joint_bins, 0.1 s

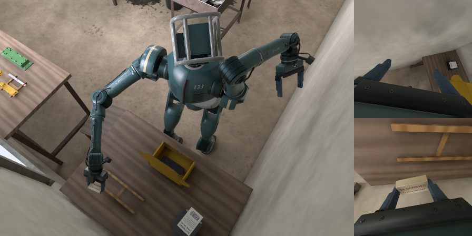R joints 74 34 -81 61 63 -57 31, 687 -268 908, 50 1 -87, -3 100 -1, 69. L joints 156 -8 31 126 44 92 -97, 6 437 1291, 48 43 -76, 78 -60 15, 110. Torso joints 426. Base. Camera 725 243 2227, -39 -19 -90, -40 91 -2

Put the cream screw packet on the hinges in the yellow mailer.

128 128 128 128 128 128 128 136 128 128 128 128 128 128 128 255 128 107 131 122
